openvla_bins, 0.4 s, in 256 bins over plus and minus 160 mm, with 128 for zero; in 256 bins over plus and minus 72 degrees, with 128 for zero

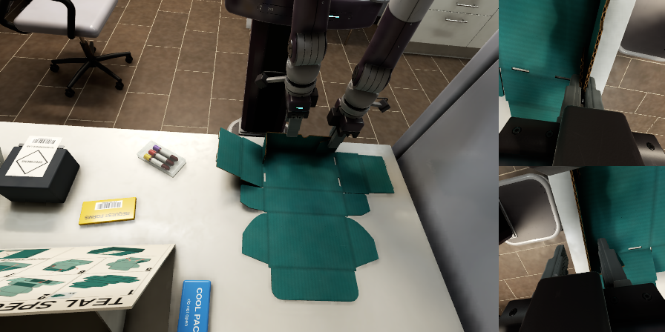R 114 -111 699, 0 56 83, -1 83 -56, 44. L 241 -70 745, -10 57 82, -1 -82 57, 9. Base. Camera 607, 10 -55 -83

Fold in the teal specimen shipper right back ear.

108 157 97 138 156 170 131 128 128 128 128 128 128 0 128 128 128
